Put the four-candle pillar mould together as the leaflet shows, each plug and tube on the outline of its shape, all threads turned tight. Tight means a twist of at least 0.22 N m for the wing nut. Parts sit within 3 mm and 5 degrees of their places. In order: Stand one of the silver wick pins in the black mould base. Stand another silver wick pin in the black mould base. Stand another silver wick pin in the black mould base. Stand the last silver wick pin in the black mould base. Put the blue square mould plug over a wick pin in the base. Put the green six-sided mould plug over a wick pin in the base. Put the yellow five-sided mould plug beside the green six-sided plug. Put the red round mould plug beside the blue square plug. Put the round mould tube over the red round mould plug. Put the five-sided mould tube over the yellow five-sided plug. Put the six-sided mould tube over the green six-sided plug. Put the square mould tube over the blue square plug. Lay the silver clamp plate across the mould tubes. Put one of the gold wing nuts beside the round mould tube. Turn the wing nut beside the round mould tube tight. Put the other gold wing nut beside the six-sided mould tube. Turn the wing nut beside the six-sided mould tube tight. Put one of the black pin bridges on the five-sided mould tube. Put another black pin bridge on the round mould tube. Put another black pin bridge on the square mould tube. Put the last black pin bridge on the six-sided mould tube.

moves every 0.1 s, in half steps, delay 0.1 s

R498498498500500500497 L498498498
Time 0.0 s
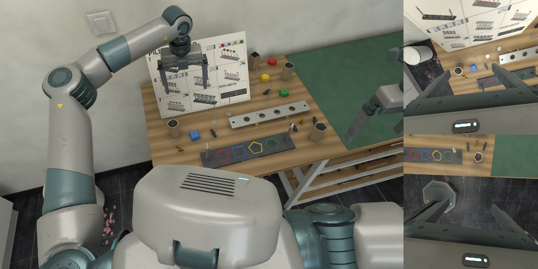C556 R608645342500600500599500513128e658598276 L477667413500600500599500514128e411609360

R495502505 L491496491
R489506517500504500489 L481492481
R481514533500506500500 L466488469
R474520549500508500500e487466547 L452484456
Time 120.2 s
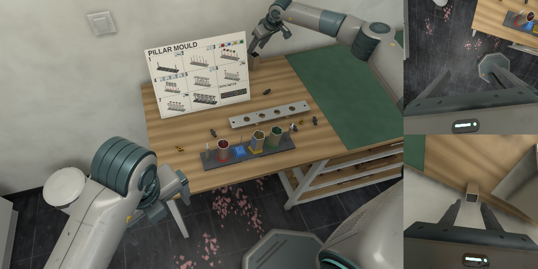C556 R554695500479593531417500444061e631630421 L470642287500600500579500562128e442609215

R498530498500498500500
R498544498
R498546498
R500540498
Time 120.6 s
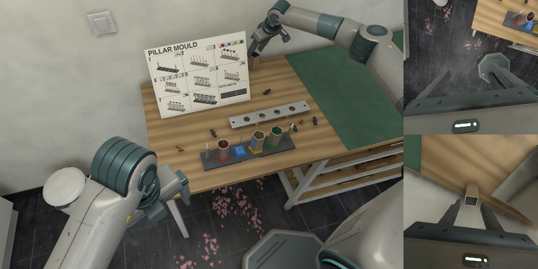C556 R553701500479593531418500443061e630633421 L470642287500600500579500562128e442609215

R502524498
R502512498
hold
hold
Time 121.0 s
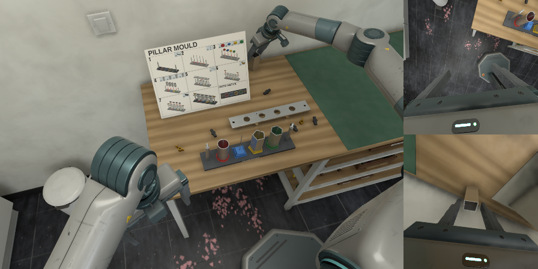C556 R553705500479593531418500443061e630635420 L470642287500600500579500562128e442609215

R502498498500500500460
R502498498500500500460
R502498498500500500460
R502498498500500500490
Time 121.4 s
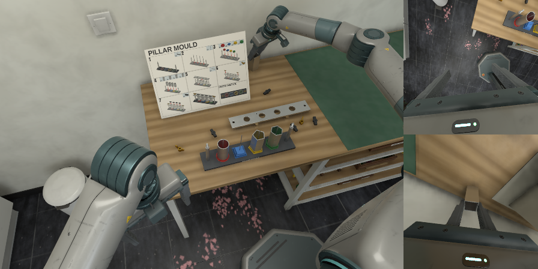C556 R553705500479593531418500443038e630635420 L470642287500600500579500562128e442609215

R502498498500500500490
R502498498500500500490
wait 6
R503498496
hold
hold
hold
R503482490
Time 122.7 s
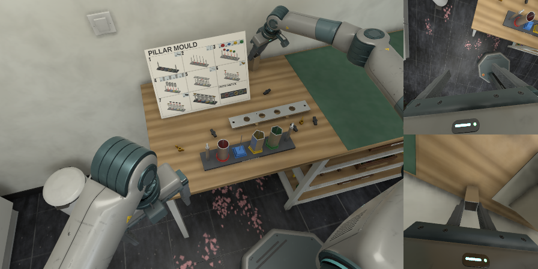C556 R553705500479593531418500443038e630635420 L470642287500600500579500562128e442609215

R505464479
R510434449
R512414419
R511404388
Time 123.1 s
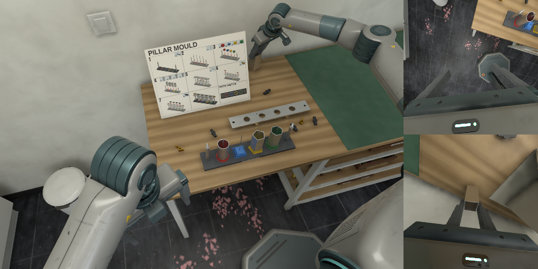C556 R554699496479593531418500443038e634632421 L470642287500600500579500562128e442609215

R502404369500498500500e572446495
R492410357498490500500
R481418349498482500500
R469426346498468500500
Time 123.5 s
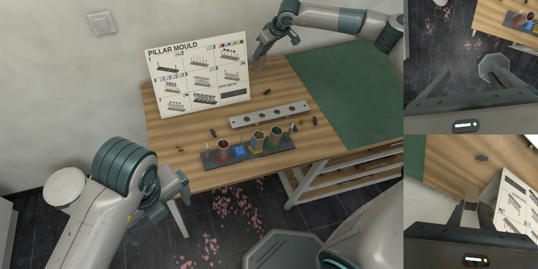C556 R554683475478592531419501441038e647624421 L470642287500600500579500562128e442609215

R462436340498456500500
R456450335498446500500
R451464333498442500500e494482499
R447474330498440500500e482486501
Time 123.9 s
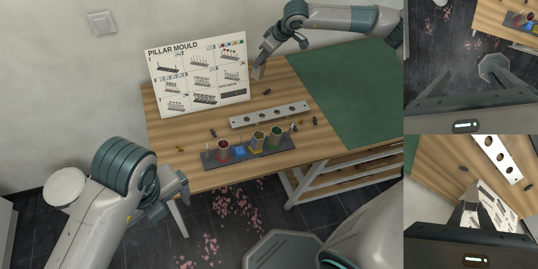C556 R547673446470592524439501421038e651618420 L470642287500600500579500562128e441609215

R443480329498440500500e467488503
R443482329498440500500e455490503
R443482329498440500500e447486502
R443482329498440500500
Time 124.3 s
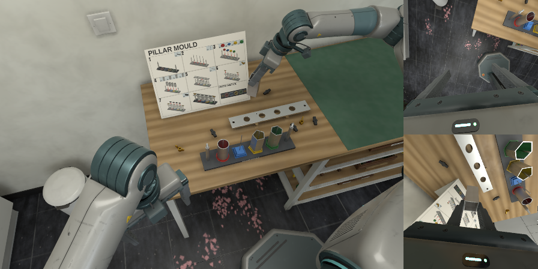C556 R538670419464593513468501405038e646616420 L470642287500600500579500562128e441609215

R445482330498440500500
R449482332498440500500
R454484339498442500500
R461490356498448502500
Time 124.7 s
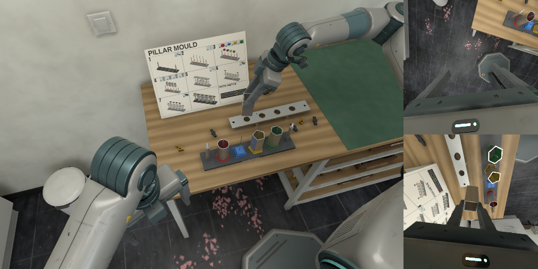C556 R529668391463593500501501400038e634614420 L470642287500600500579500562128e442610215

R470498380498456502500
R481502412498468502500e448500494
R489504442498478500500
R497502467
